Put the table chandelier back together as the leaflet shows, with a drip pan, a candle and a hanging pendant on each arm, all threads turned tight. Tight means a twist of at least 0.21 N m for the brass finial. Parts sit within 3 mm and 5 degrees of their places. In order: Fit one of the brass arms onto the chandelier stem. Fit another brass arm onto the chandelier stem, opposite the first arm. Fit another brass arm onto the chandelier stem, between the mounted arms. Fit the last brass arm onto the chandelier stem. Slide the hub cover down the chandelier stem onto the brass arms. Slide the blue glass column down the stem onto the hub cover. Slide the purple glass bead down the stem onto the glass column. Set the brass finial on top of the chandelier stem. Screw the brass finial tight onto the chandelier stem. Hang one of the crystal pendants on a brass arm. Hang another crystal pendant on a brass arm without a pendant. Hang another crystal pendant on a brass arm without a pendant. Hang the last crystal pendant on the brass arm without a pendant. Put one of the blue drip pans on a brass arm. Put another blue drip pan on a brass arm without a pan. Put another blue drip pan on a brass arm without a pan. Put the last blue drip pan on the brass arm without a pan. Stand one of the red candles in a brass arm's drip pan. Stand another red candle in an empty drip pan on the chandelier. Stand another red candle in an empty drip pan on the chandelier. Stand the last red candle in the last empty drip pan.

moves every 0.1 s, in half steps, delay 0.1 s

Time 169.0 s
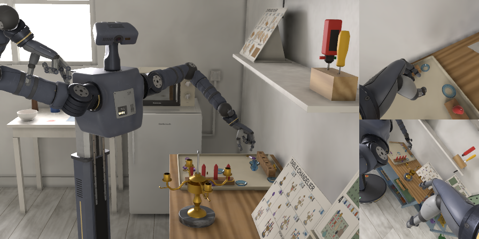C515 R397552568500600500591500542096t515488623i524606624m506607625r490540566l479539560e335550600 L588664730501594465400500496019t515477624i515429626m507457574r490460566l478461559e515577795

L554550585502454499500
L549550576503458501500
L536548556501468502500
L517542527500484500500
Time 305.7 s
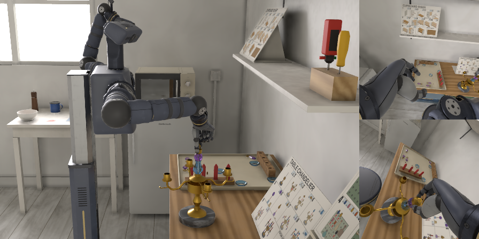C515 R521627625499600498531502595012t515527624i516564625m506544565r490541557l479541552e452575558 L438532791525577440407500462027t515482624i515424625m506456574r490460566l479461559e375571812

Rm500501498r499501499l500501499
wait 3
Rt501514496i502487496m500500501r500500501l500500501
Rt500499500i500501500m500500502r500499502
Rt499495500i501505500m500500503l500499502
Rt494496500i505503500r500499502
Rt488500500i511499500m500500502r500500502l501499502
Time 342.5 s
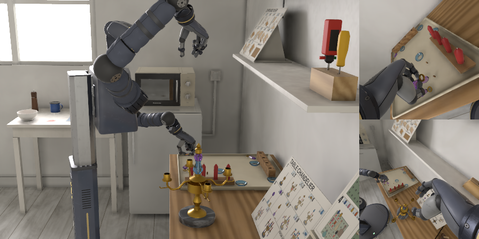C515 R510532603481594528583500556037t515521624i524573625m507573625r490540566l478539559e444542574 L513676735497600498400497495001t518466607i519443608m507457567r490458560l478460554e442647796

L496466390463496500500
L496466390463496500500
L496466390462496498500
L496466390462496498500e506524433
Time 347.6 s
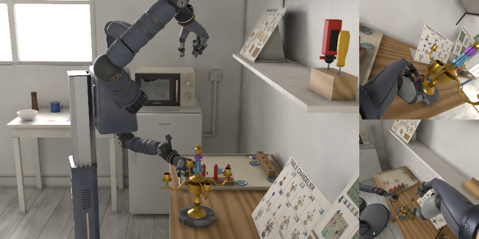C515 R510532603481594528583500556037t515521624i524573625m507573625r490540566l478539559e444542574 L514671657504537407400500495013t518473607i517433608m507457572r490460563l478460556e433663760

Lr500500502l500500502
Ll501501502
Ll501501502
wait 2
L499492519
L496486539503500501500t500501500i500499500
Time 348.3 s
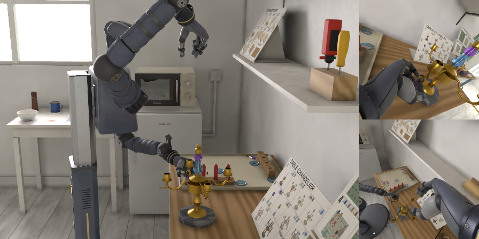C515 R510532603481594528583500556037t515521624i524573625m507573625r490540566l478539559e444542574 L514671659504537407400500495013t518473607i517433608m507457574r490460566l479461559e433663761

L495486562514502504500e516486566
L494486579524506507500t499503500i499497500e529476585
L492486596535508510500e536466594
L488486607544510512500t499503500i499497499
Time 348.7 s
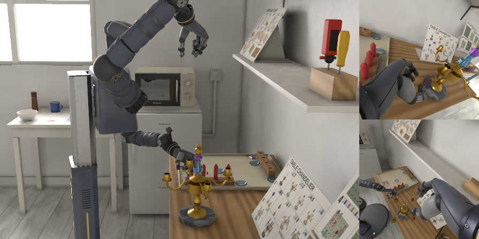C515 R510532603481594528583500556037t515521624i524573625m507573625r490540566l478539559e444542574 L512668673501550413400497497016t517475607i517431608m507457574r490460566l479461559e435660772

L487486612547510515500t500503500i500497499
L487488612547510515500t500504500i500497500
L487488612549510514500i500497500
L489488611549510514500t499503500i499496500
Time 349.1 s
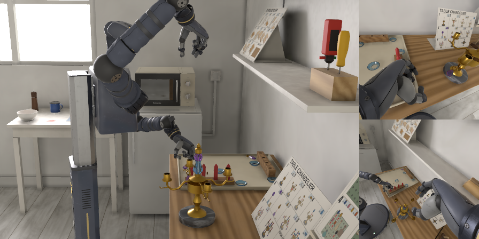C515 R510532603481594528583500556037t515521624i524573625m507573625r490540566l478539559e444542574 L509667698489576436401487501022t517479607i517427608m507457574r490460566l479461559e444649792

L489490611547512515500t499503500e536434560
L489492611548512517500t499504500i499497500e531434556
L488498610548510517500t500504501i500497500e522440545
L488510607547510515500t499504502i499496502
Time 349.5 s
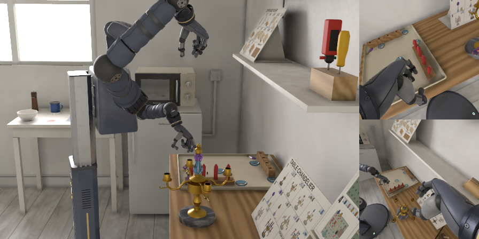C515 R510532603481594528583500556037t515521624i524573625m507573625r490540566l478539559e444542574 L506665724477592468403476501027t516483607i516424608m507457574r490460566l479461559e450636806

L489538595542508513500
L493566577534508511500t499502502i499498502
L495582549523506508500t500501501
L497584524512502505500
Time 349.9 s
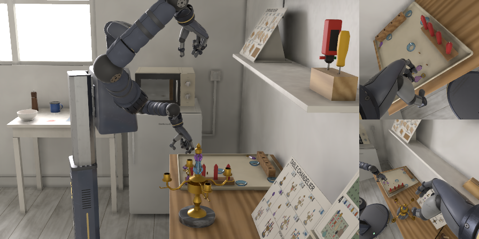C515 R510532603481594528583500556037t515521624i524573625m507573625r490540566l478539559e444542574 L504676744467594496406467499033t515486609i515420610m507457574r490460566l479461559e450629812

L498566508
L498544501
L500522500
hold
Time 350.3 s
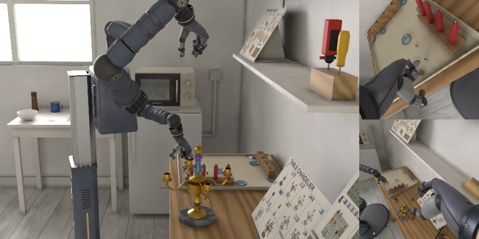C515 R510532603481594528583500556037t515521624i524573625m507573625r490540566l478539559e444542574 L503689746465594499406465498033t515487609i515420610m507457574r490460566l479461559e447633811

hold
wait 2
L497514499
L494528501e496504500
L494534501e495504498
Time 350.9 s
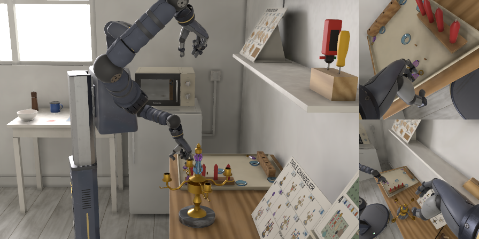C515 R510532603481594528583500556037t515521624i524573625m507573625r490540566l478539559e444542574 L503690746466594499406466498033t515487609i515420610m507457574r490460566l479461559e446633810

L497532502
L497526499
L497520499
L497512499
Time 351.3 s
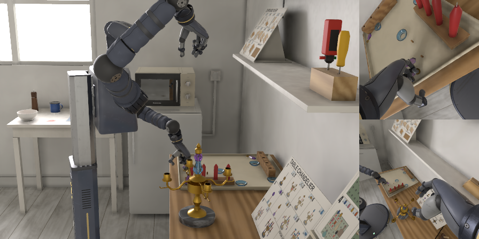C515 R510532603481594528583500556037t515521624i524573625m507573625r490540566l478539559e444542574 L502697746466594499406466498033t515487609i515420610m507457574r490460566l479461559e445635810

L499504503
L499502514i500499501
L500502530
L507502537
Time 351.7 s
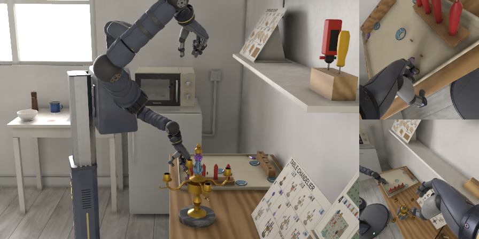C515 R510532603481594528583500556037t515521624i524573625m507573625r490540566l478539559e444542574 L502698747466594499406466498033t515487609i515421610m507457574r490460566l479461559e444635810

L512502539
L514502538i499497501
L516502537
L517502539
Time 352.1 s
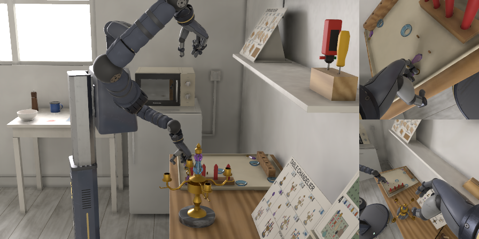C515 R510532603481594528583500556037t515521624i524573625m507573625r490540566l478539559e444542574 L504698755466594499406466498032t515487609i516422610m507457574r490460566l479461559e442632813

L515502540i499496501
L513502536
L512502530i499496502
L508502518i499496502
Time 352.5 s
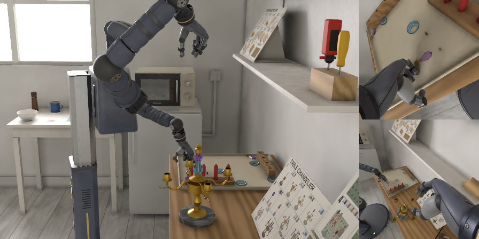C515 R510532603481594528583500556037t515521624i524573625m507573625r490540566l478539559e444542574 L508698762466594499406466498032t515487609i515421610m507457574r490460566l479461559e441629816

L503500510i499495502
L500492504
L499482503
L500476500
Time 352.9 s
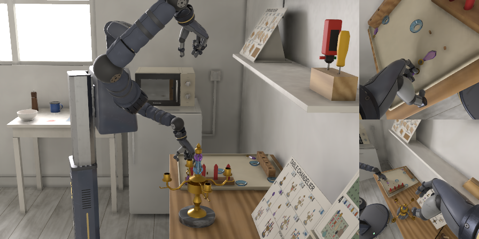C515 R510532603481594528583500556037t515521624i524573625m507573625r490540566l478539559e444542574 L508697765466594499406466498034t515487609i515418612m507457574r490460566l479461559e441628816

L500476500i501502499
L500486500i501503498
hold
Li500502499
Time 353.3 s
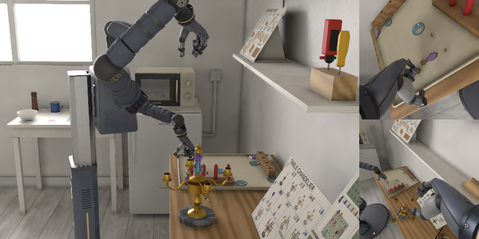C515 R510532603481594528583500556037t515521624i524573625m507573625r490540566l478539559e444542574 L508693765466594499406466498034t515487609i515418611m507457574r490460566l479461559e441627817

Li500501500
L502498499502500499500t500499499i500501500
L505496502509500495500t500496499i500504500m500500499r500500499l500500499
L509496504517502490500t501496497i501503497m499500500r499500500l500500501
L514496508529502482500t500499500i500501500l500501500
